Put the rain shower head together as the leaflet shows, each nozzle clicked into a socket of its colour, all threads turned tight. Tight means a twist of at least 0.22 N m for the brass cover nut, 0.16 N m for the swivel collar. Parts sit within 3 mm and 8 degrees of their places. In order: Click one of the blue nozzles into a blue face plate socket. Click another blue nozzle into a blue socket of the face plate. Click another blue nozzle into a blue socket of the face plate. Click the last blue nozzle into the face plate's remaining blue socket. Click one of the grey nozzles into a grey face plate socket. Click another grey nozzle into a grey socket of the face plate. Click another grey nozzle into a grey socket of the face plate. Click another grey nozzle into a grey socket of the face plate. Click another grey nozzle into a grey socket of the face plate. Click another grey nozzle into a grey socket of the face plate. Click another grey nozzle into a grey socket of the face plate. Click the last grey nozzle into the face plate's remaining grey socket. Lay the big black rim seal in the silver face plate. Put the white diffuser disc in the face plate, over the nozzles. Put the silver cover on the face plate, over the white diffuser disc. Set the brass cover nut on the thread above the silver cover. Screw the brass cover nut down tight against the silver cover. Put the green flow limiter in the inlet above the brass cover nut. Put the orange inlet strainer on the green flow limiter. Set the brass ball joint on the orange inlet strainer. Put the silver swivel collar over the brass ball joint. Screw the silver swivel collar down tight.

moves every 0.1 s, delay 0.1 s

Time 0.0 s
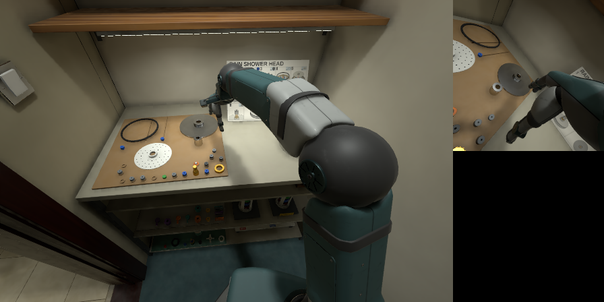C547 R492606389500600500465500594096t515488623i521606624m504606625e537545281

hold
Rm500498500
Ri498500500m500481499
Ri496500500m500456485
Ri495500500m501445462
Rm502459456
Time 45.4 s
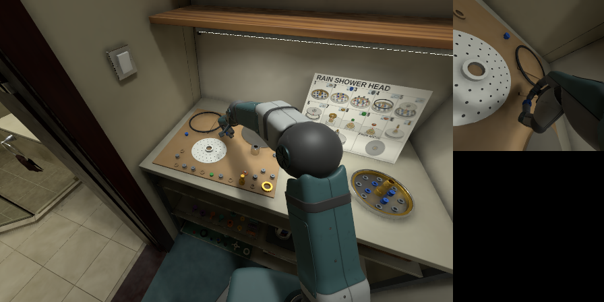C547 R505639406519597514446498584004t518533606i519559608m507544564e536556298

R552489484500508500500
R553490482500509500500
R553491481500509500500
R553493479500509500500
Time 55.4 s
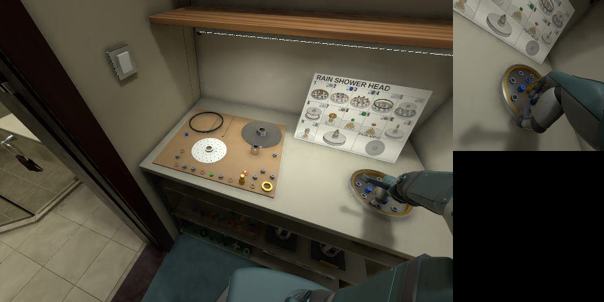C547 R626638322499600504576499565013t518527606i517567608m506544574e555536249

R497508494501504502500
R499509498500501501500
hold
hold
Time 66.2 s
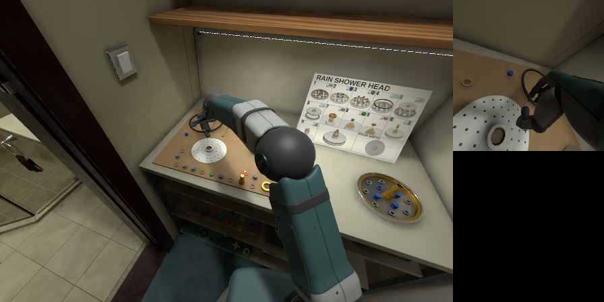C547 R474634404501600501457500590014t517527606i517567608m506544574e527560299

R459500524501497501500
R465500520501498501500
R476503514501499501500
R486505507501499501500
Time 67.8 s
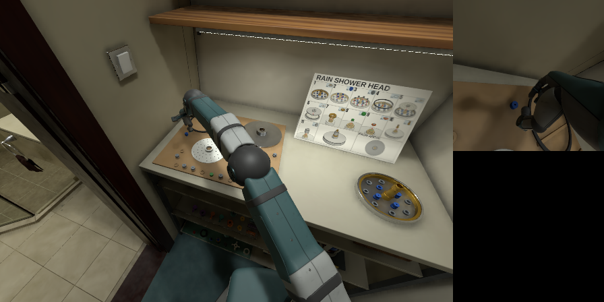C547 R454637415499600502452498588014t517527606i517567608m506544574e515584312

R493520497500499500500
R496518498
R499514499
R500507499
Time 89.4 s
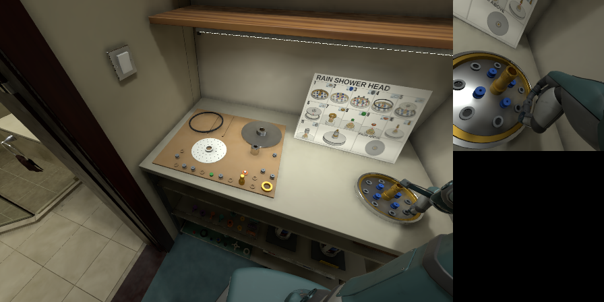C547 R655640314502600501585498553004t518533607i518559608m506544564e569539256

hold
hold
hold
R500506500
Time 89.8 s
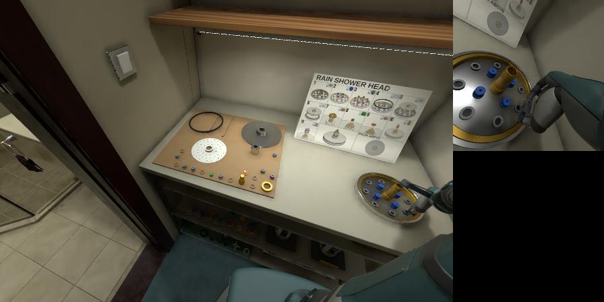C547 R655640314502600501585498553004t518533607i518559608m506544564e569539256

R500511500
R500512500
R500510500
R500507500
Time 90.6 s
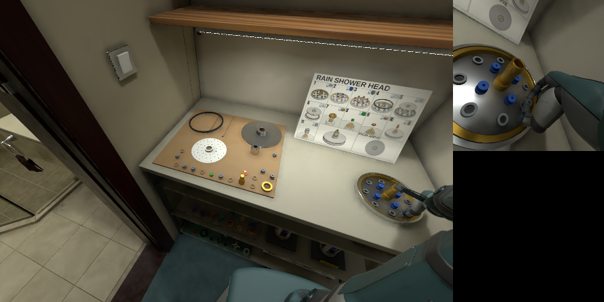C547 R655645314502600501585498553004t518533607i518559608m506544564e572540258

Rt500501500i500499500
Rt500498500i500502500
Rt500495500i499504500
hold
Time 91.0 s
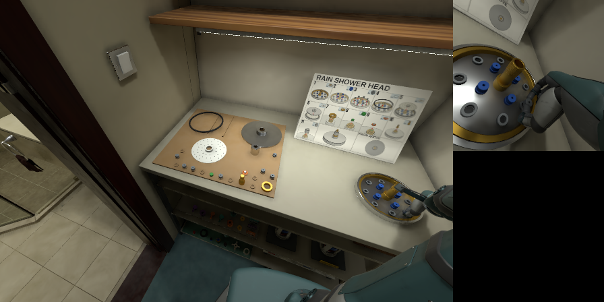C547 R655645314502600501585498553006t518531607i518561608m506544564e572540258

Rt500498500i499504500m500500501
Rm500500505
Rt500501500m500500506
R500497500m500500506
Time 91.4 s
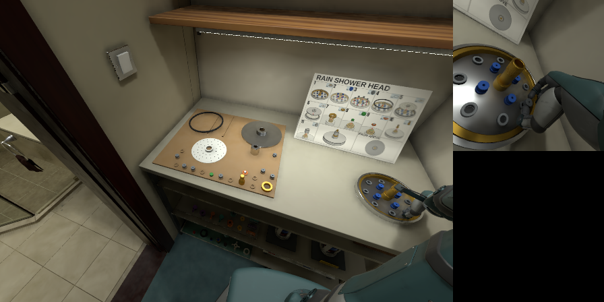C547 R655645314502600501585498553011t518528607i517565608m506544567e572540258

R500494500m500500505
R500492499
R500493498500501500500m500500502
R500495498
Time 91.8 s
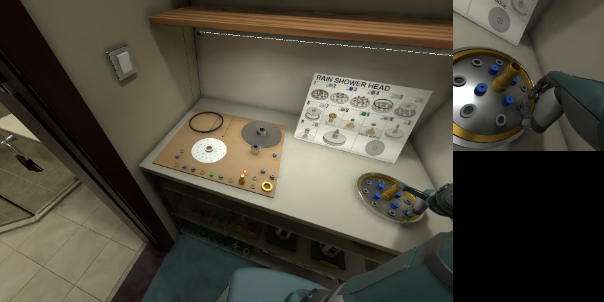C547 R655643314502600501585498553011t518529607i517565608m506543573e571539257

Rm500500501
R500499499
hold
hold
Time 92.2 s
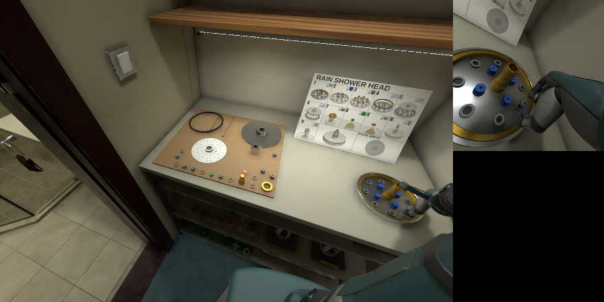C547 R655642313502600501585498552011t518529607i517566608m506543574e570539257

Rt500505500i501494500
hold
Ri501494500
Ri501494499
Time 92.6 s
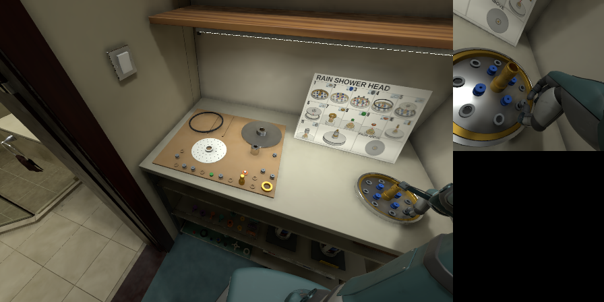C547 R655642313502600501585498552004t518533607i518561608m506543574e570539257

Ri501494500
Rt500501500i501494500
Rt500503500i500495500
Rt500504500
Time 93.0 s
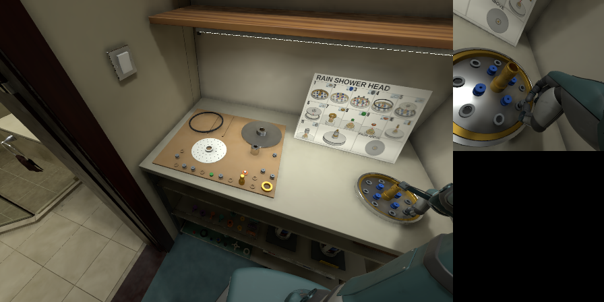C547 R655642313502600501585498552000t518535607i519554608m506543574e570539257

Rt500504500
Rt500503500
R500501500t500504500
R500504500t500505499
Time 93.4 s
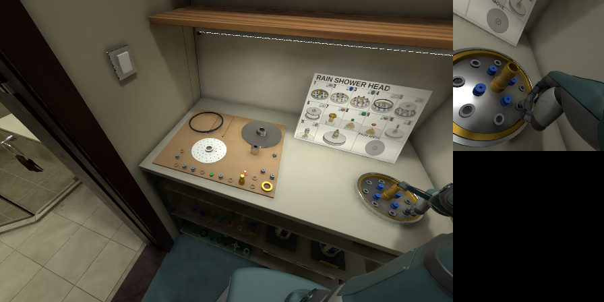C547 R655642313502600501585498552000t518539607i519552608m506543574e570539257

R500506500t500501499i501497499
R499507500t500501498i501496498m500500498
R499509499t500504497i501494497m500500497
R499511499500500500500t501507496i501493496m500500497
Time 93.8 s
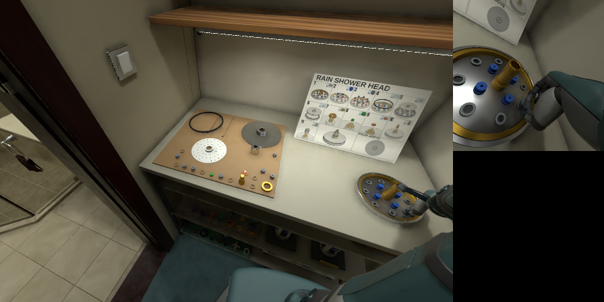C547 R655643314502600502585497552000t518540606i520551607m506543573e571539257

R499514498m500500497
R499518498m500500497
R499517498m500500497
Rm500500497
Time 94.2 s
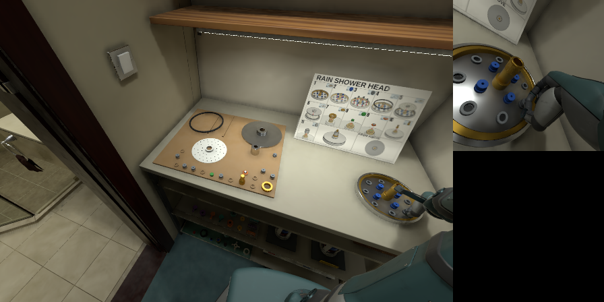C547 R655645314504600503585496552000t518540604i520550605m506544569e572540258

Rm500500497
Rm500500497
hold
R499512498t501505499i501496499
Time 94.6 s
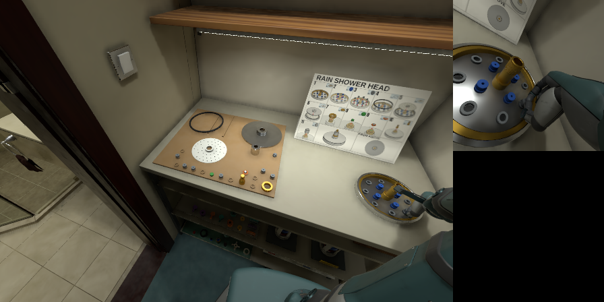C547 R655645314504600503585495552000t518540604i520550605m506544565e572540258

R499504498499500501500t500498502i499504502m500500502
R492494499499499501500t500490502i498513502m500500506
R479483501499497501500t499487503i497516502m500500506
R466477503499494500500m500500502
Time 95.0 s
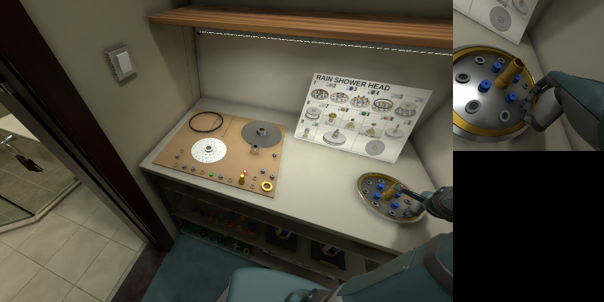C547 R652643313502600502585497553001t518535606i519558607m506543569e569539257

R456481506499492500500t500495500m500500502
R450486509499491501500m500500504
R448488512499490502500
R448491515499489502500
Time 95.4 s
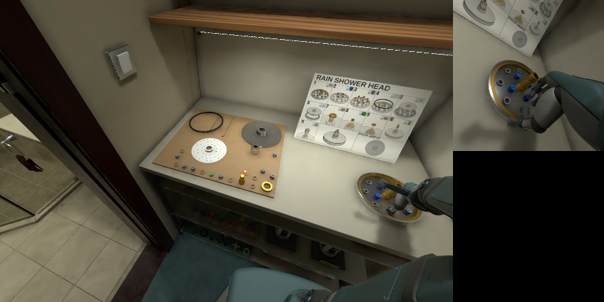C547 R630635316502600501576498564013t517527606i517567608m506543574e553536246

R448493518500487501500
R448494520500486501500
R448496521499486502500
R448498523499485502500
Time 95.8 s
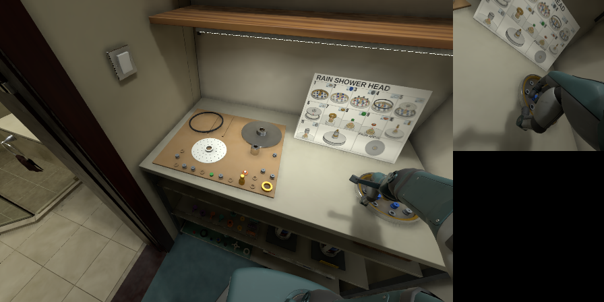C547 R612632322501600500564499577013t517527606i517567608m506543574e546536240

R448500526500484501500
R448501527500484501500
R448501527499484502500
R448501527499484502500
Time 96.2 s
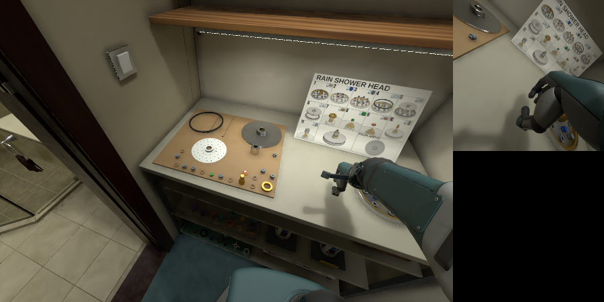C547 R589633333500600498542501591013t517527606i517567608m506543574e547537236

R448501527499484501500
R447502527500484501500
R447502527500485501500
R448501527499485501500
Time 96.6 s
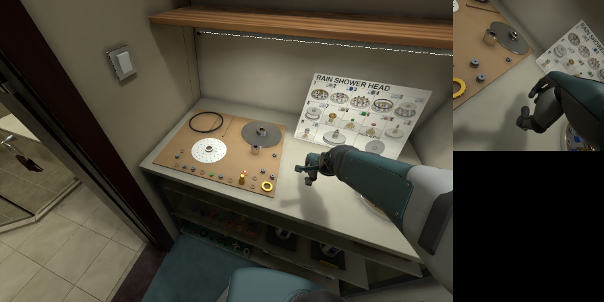C547 R571633342500600497523503597013t517527606i517567608m506543574e549536239

R447502527499486501500
R449502525500487501500
R454501522500489501500
R464502517500491501500
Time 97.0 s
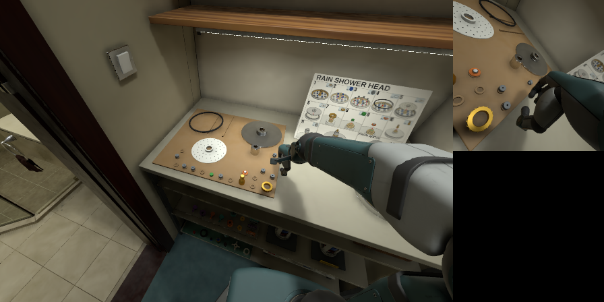C547 R551634353500600496503504600013t517527606i517567608m506543574e551536248

R476505511500495501500
R486505505500497501500
hold
hold
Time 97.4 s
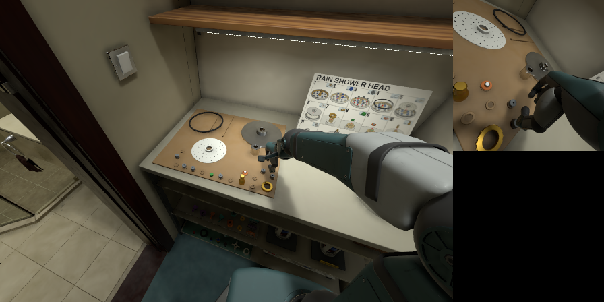C547 R542635357500600495495505600013t517527606i517567608m506543574e551537254

R499500500
hold
R500500500500500500500
R500500500
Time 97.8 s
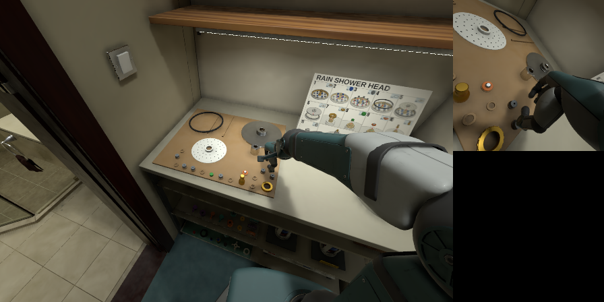C547 R542635357500600495495505600013t517527606i517567608m506543574e551537255

hold
hold
hold
R497506500500499500500
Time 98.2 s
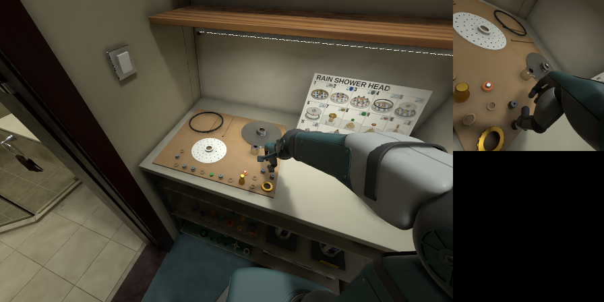C547 R542635357500600495495505600013t517527606i517567608m506543574e551537255

R493512500
R492517500500498500500
R493520500500498500500
R495518500
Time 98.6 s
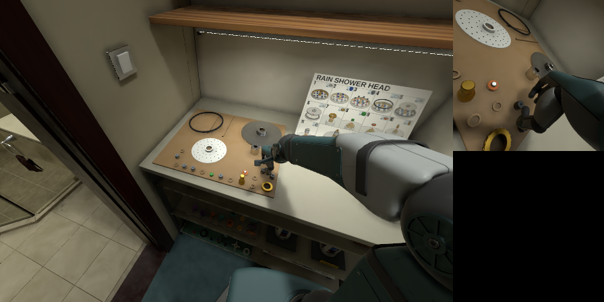C547 R539641357500600495493505600013t517527606i517567608m506543574e550537257

R498514500
R500507500500500500500
hold
hold
